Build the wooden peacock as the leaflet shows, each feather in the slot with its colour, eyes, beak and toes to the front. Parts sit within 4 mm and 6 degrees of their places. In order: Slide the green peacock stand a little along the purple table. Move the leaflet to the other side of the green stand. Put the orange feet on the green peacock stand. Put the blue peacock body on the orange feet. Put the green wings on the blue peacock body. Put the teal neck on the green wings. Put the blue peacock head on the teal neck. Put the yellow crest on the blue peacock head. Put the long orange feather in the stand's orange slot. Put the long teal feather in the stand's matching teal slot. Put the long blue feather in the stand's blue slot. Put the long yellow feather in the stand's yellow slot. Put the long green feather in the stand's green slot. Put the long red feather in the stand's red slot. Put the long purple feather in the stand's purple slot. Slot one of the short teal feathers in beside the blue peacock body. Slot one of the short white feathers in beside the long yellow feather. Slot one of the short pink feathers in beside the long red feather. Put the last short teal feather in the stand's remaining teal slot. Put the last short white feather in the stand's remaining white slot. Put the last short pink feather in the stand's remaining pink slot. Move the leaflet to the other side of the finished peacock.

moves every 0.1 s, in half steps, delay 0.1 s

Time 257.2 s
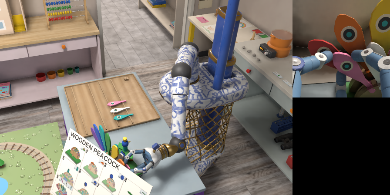C538 R481756460416501446448528581035t500476646i523514646m478513646e538699552

hold
hold
Ri496499499m504499499
Ri499500500m501500500
Rt500499500i501501500m499501500
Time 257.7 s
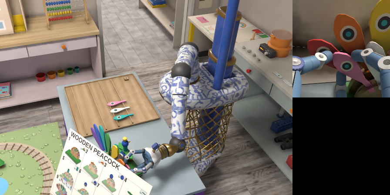C538 R481756460416501446448528581035t500476646i523514646m478513646e538699552

Rt500498500i501501500m499501500
Rt500497500i502501500m498501500
Rt500497500
Ri501501500
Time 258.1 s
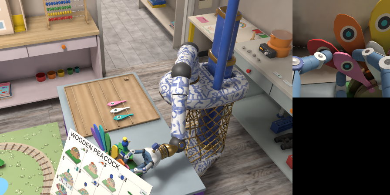C538 R481756460416501446448528581040t500474646i525515646m476514647e538699552

Rt500498500m499501500
R502498500498508496500m499501500
R508498498498524490500t500498501
R514494498498534486500
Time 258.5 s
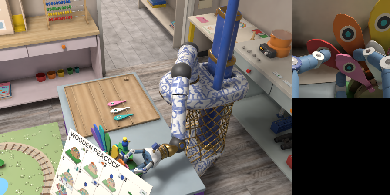C538 R481756460413503450453529583043t500471646i526515646m474515647e539701551

R514488500498540484500
R510484504500540486500
R510486506500534488500
R504490510498522492500
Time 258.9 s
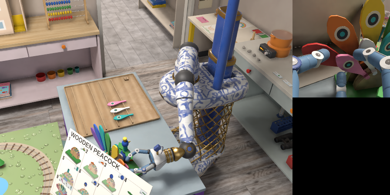C538 R484754461404513477482533593044t500470647i526515646m474515647e544713549

R496498512
R490504512500502500500
R490504512
R494502510
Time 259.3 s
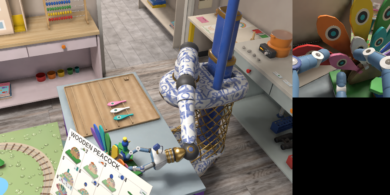C538 R483754463403516483490534594044t500470647i526515646m474515647e543712549

R496502508
R496502504
hold
hold
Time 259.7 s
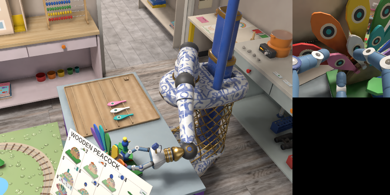C538 R482755465403515483489534593044t500470647i526515646m474515647e543711549

hold
R504498500
R510494502
R520490506498498500500
R526486510494496498500
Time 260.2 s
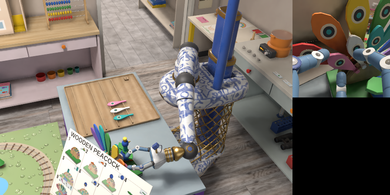C538 R483754465403515483489534593044t500470647i526515646m474515647e543709549

R526484520492492496500
R524484530490488494500
R520484540490486492500e492408528
R517484544494482488500
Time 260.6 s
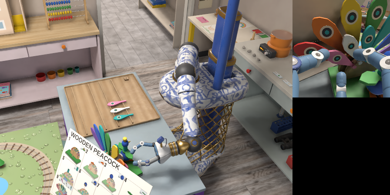C538 R489751470405517474483541590044t500470647i526515646m474515647e542691554

R511484550496478484500
R503486558498476482500
R497490566502472480500
R489494574504466480500
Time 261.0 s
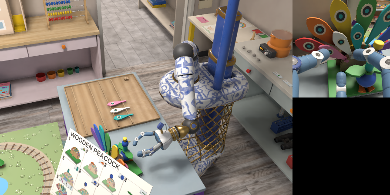C538 R491748481413526457472546585044t500470647i526515646m474515647e536670566

R475500586510460480500
R463506596516456478500
R453514605524456476500
R447522611534458476500
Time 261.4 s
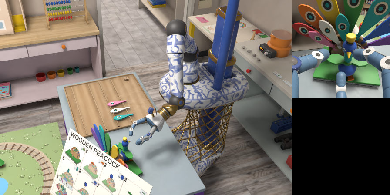C538 R486749499435542437454544577044t500470647i526515646m474515647e527653587

R445528613542462479500
R445532613548466477500
R445536611554474475500
R447538611560480473500
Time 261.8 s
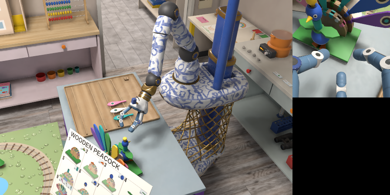C538 R475756524461571441440529574044t500470647i526515646m474515647e520646606

R451538609560490469500
R455538607560498465500
R461534602556506465500e470528470
R465530592548514467500
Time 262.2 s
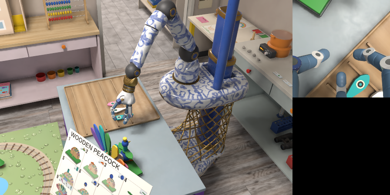C538 R467765548485596475440511579044t500470647i526515646m474515647e517649603

R471524570534514474500
R481516542522510484500
R492508522512506492500
hold
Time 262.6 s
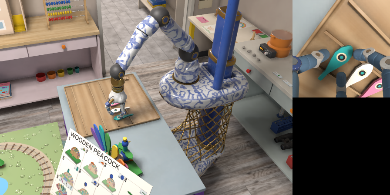C538 R462770562500600498448502585044t500470647i526515646m474515647e511654600

R498500500
hold
Rt500498500i502501500m498501500
R500506500
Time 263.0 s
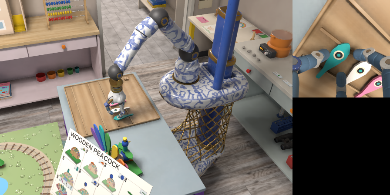C538 R462770562501600499448501586044t500470647i526515646m474515647e511654600

R500514500
R500526500
R498532500
R498526500
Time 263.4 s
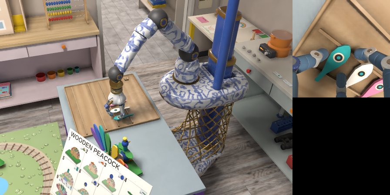C538 R462774562501600499448501586048t500468647i528516646m472516647e509657598

R500516500
hold
hold
R500500500
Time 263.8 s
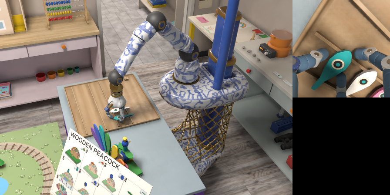C538 R462777562501600499448501586048t500468647i528516646m472516647e508658598

hold
Rt500504500i498499500m503498500
Rt500506500i496497500m504497500
Rm504497500
Rt500506500i496498500m505497500
Rt500501500i496498500m501500500
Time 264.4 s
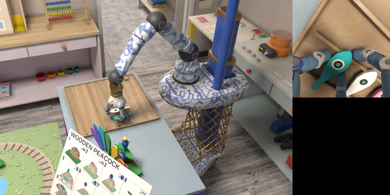C538 R462777562501600499448501586040t500473647i525514647m476514647e508658598

Rt500503499i497498499m503498499
Rt500506497i493495497m507495497
Ri495496497m506496497
R500498500t500505498i497497498m504497498
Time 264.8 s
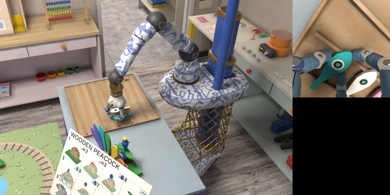C538 R462777562501600499448501586037t500474647i523514646m477513646e508658598

R500494500i498498499
R500490500
R500482500m503496499
R500476500
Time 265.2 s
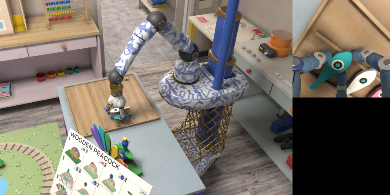C538 R462776562501600499448501586037t500474647i523514646m478514646e509657598

R500472500
R500470500
R500474500
R500480500
